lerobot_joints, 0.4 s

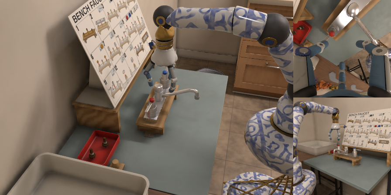R joints -35 34 -51 73 28 85 158, 563 47 234, -2 3 -100, -99 -15 1, 80, tips 0 -48 147, 42 24 146, -41 24 146. Torso joints 461. Base. Camera 463 954 871, 14 -78 -61, -99 -17 -2
{"j1.pos": -35.2, "j2.pos": 34.2, "j3.pos": -50.8, "j4.pos": 73.3, "j5.pos": 27.6, "j6.pos": 85.4, "j7.pos": 158.5, "grip.pos": 56, "thumb_x.pos": 0.0, "thumb_y.pos": -47.8, "thumb_z.pos": 146.8, "index_x.pos": 41.7, "index_y.pos": 24.1, "index_z.pos": 146.5, "middle_x.pos": -41.3, "middle_y.pos": 23.7, "middle_z.pos": 146.4, "t1.pos": 460.6, "forward.pos": 0.0, "left.pos": 0.0, "turn_left.pos": 0.0}

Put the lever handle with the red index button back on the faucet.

{"j1.pos": -45.2, "j2.pos": 24.8, "j3.pos": -57.0, "j4.pos": 82.0, "j5.pos": 21.4, "j6.pos": 84.6, "j7.pos": 160.3, "grip.pos": 57, "thumb_x.pos": 0.0, "thumb_y.pos": -48.1, "thumb_z.pos": 146.9, "index_x.pos": 41.6, "index_y.pos": 23.8, "index_z.pos": 146.4, "middle_x.pos": -41.8, "middle_y.pos": 24.0, "middle_z.pos": 146.4, "t1.pos": 461.2, "forward.pos": 0.2, "left.pos": 0.1, "turn_left.pos": 0.0}
